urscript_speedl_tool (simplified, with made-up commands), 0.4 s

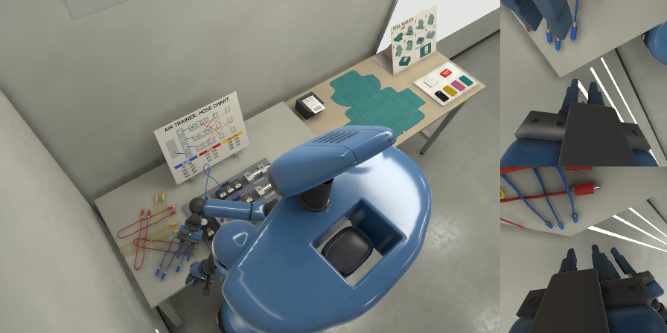R -224 1487 485, -27 62 -74, 96 16 -21, 32. L -184 1494 382, -51 85 -14, 85 48 -22, 22. Base. Camera 1586, 3 85 53, 100 -4 0

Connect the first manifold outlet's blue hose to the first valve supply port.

right: speedl(in_tool([0.047, -0.030, 0.116, -0.12, 0.33, 0.38]), a=5)
right: rq_move(165)
left: speedl(in_tool([0.000, 0.000, 0.000, 0.00, 0.00, 0.00]), a=5)
left: rq_move(196)
set_base([0.000, 0.000, 0.000])
